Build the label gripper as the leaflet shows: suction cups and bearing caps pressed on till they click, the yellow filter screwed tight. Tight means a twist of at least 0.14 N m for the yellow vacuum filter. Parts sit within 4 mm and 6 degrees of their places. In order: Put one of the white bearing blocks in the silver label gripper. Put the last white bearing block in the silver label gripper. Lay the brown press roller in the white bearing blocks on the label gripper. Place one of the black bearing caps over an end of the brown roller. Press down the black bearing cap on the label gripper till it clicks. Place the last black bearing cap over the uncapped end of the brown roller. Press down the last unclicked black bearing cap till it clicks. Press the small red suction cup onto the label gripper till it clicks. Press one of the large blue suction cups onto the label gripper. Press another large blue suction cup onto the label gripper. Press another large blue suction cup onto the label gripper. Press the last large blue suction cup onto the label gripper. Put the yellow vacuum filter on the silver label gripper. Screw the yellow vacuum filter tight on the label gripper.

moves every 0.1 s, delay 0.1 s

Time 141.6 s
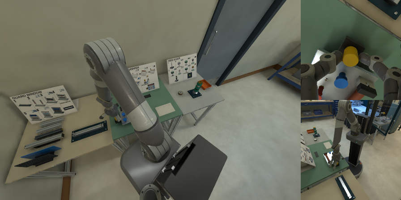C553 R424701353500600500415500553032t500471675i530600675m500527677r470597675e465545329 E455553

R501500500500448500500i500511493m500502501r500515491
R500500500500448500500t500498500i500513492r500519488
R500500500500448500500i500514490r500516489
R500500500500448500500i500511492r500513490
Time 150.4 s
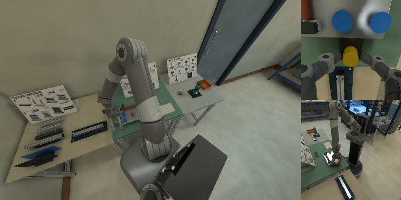C553 R424701353500600500547500412034t500470675i530622659m500527678r470624657e483553349 E455553

R499500500500497500500t500502500i500503498m500498500r500500499
Rm500499500
Rt500509498i500500499m500486496r500497502
Rt500517494i500493506m500473489r500495505
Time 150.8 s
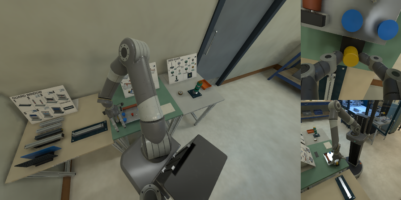C553 R424701353500600500552500415028t500473675i530623658m500524678r470623658e484553349 E455553

R500499500500504500500t500521492m500467485r500493505
R500499500500521500500i500492506r500492506
R500499500500541500500t500521492i500492506m500467485r500492506
R500499500500550500500i500492506r500492505
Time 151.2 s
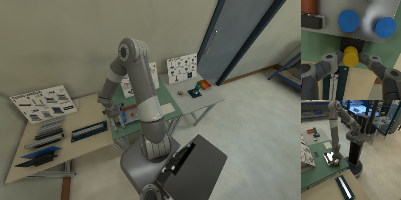C553 R424702353500600500540500408023t500475675i530616664m500522677r470616663e483553348 E455553

R500499500500552500500i500492505r500492505
R500499500500553500500i500492505r500492505
R500499500500553500500i500494504r500492505
R500499500500553500500i500493504r500492504
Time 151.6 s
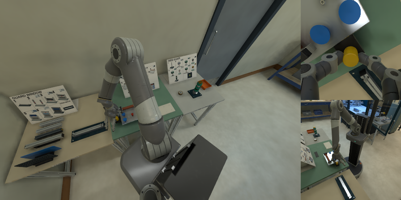C553 R424702353500600500462500407023t500475675i530606671m500522677r470607670e477550343 E455553

R500499500500553500500i500496502r500491504
R500499500500553500500
R500499500500552500500i500498501r500496503
R500499500500545500500
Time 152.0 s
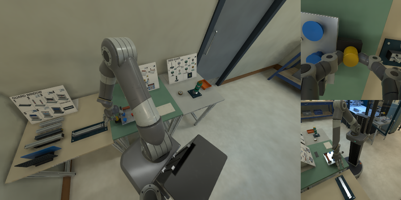C553 R424702353500600500403500475023t500475675i530600674m500522677r470596675e470547335 E455553

R500499500500537500500
R500499500500534500500
R500499501500535500500
R500499500500535499500
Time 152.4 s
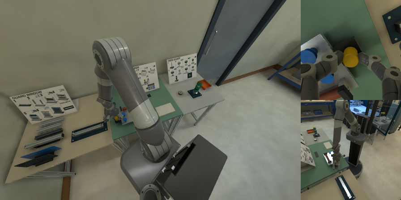C553 R424702353500600500405500532023t500475675i530599675m500522677r470595677e466546331 E455553

R501499501500533499500
R501499500500521500500
hold
R502500502500502500500
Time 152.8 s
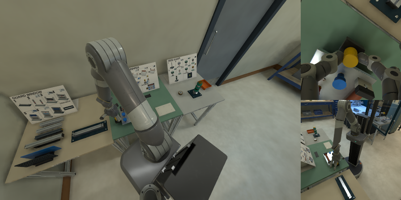C553 R424701353500600500423500564023t500475675i530599675m500521677r470595677e464545328 E455553

hold
R500500500500500500500
hold
hold
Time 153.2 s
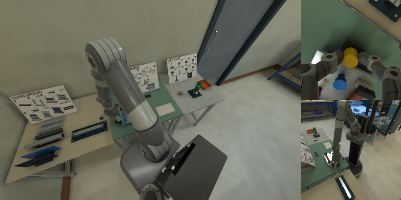C553 R423702352499600500423500564023t500475675i530599675m500521677r470595677e464545328 E455553

hold
R502500501500502500500t500519492i500499500m500471487
R502500502500504499500t500509497m500486495
R502499502501504499500t500499500i500501500m500500501
R502500502501503500500t500498500i500501500m500501500
R502500501500502500500t500498500m500502500
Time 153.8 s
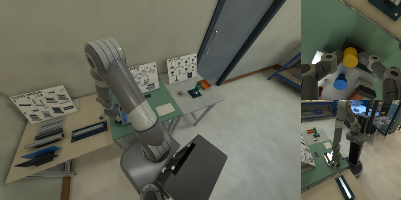C553 R424701353500600500425500566025t500474675i530598675m500522678r470595677e463545328 E455553

Rt500497500m500503499
Rt500495500i500509494m500506499r500511494
Ri500514491m500506500r500517491
Ri500516490r500517490
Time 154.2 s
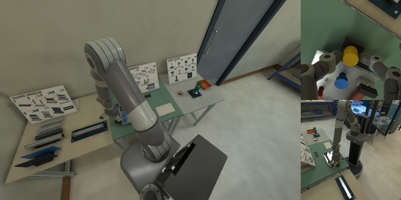C553 R424701353500600500426500567033t500470675i530600674m500526677r470597676e463545328 E455553

R500499500i500515489r500514490
R500491500i500512491
R500481500t500495500i500508493m500505500r500508493
R500470500t500486500m500513500r500507495
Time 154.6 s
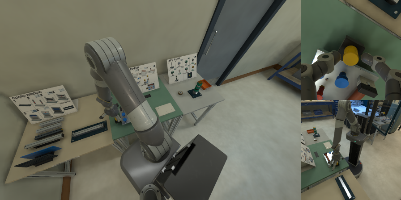C553 R424699353500600500426500567040t500468675i530621660m500531678r470613667e466543326 E455553

R500461500t500483500i500502498m500517500
R500458499r500505496
R501460499r500507494
R500469500
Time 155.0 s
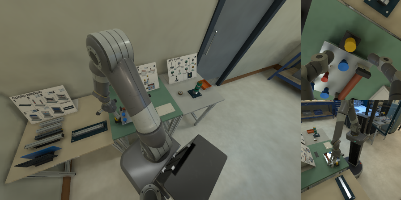C553 R424682353500600501426499567071t500452675i530624657m500547678r470620661e475534317 E455553

R500479500
R500490500
hold
hold
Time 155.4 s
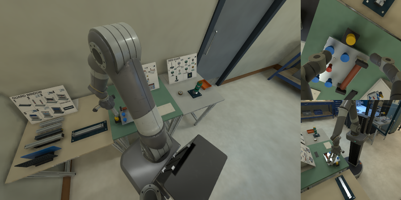C553 R424674353500600500426500567074t500450675i530624657m500548678r470624657e478532314 E455553

hold
hold
R500499500
hold
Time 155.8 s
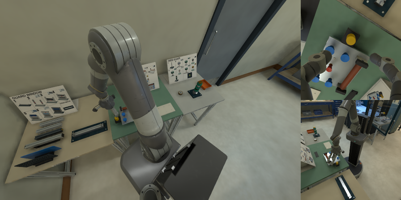C553 R424674353500600500426500567075t500450675i530624657m500548678r470624657e478532314 E455553

hold
hold
hold
hold
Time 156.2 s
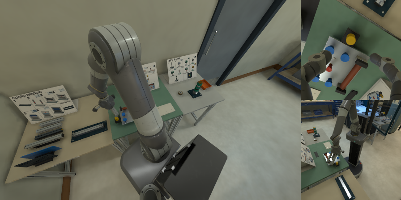C553 R424674353500600500426500567075t500450675i530624657m500548678r470624657e478532314 E455553

hold
hold
hold
hold
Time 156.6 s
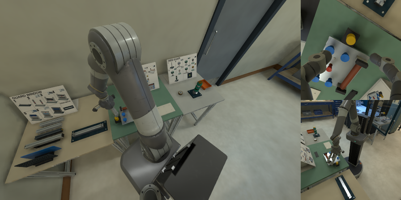C553 R424674353500600500426500567075t500450675i530624657m500548678r470624657e478532314 E455553

done
